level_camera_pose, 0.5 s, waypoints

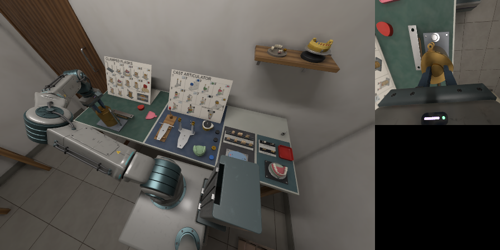R -551 580 556, 1 100 1, -29 1 -96, 31. Base. Head -74 54. Camera 734, 0 80 59, 100 0 0
R362645389501600501471501404031 B500500500 E500500

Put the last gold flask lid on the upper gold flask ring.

R363643389501600501471501404000
